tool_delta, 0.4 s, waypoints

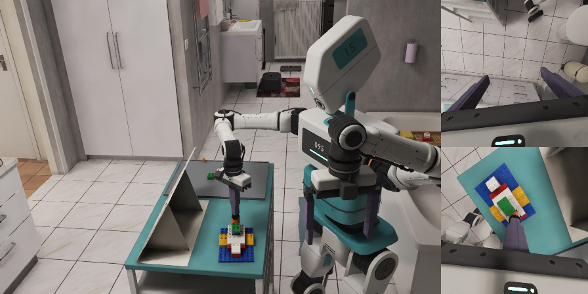R 5 896 1289, 0 100 0, -69 0 72, 0. L 239 617 775, 0 100 0, 99 0 10, 128. Base. Camera 1016, -2 44 90, 100 6 0

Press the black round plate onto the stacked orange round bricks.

R500500511500500500500 L500500500 B500500500
